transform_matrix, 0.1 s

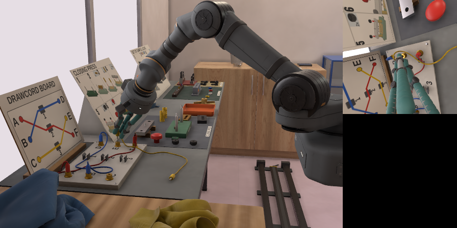R 707 -181 71, 50 -33 -80, -82 -49 -31, 15. Base. Camera 297 1024 457, 18 -95 -25, -98 -19 0
matrix: 0.290 -0.817 0.499 0.707 -0.807 -0.488 -0.331 -0.181 0.514 -0.307 -0.801 0.071; gripper: 0.015
base: 0.000 0.000 0.000

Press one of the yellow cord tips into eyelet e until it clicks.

matrix: 0.287 -0.818 0.498 0.707 -0.808 -0.486 -0.333 -0.180 0.515 -0.307 -0.801 0.064; gripper: 0.000
